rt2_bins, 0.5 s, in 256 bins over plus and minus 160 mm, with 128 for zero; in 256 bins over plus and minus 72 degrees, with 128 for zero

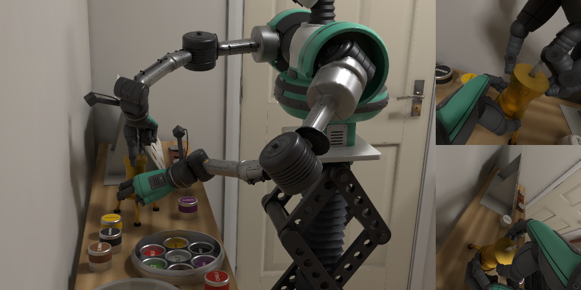R 482 10 164, 0 0 -100, -18 -98 0, 51, tips 15 13 124, 24 79 125, 6 79 125, -10 43 56, -22 42 51. L 480 14 74, 28 -76 -58, -93 -38 5, 59, tips 16 -13 125, 24 -84 125, 6 -89 125, -10 -43 56, -22 -41 51. Base. Camera 461 1424 633, -13 -95 -30, -99 13 2

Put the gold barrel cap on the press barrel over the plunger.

0 128 128 129 128 128 151 95 129 110 130 129 139 129 128 138 129 128 128 128 128 128 128 128 128 128 128 128 128 139 128 128 128 128 128 128 128 128 128 128 128 128 128 128 128 128 128 128
